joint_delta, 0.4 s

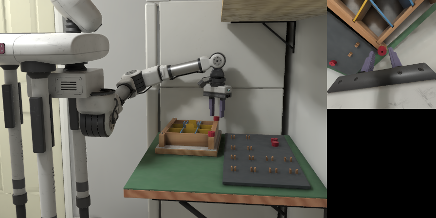R joints -86 104 77 86 76 103 122, 648 357 980, 0 0 -100, -81 58 0, 39. Torso joints 535. Base. Camera 654 -1289 1303, -14 97 -18, 99 14 -1

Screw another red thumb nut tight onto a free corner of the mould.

R613517531413503494380500 B500500500
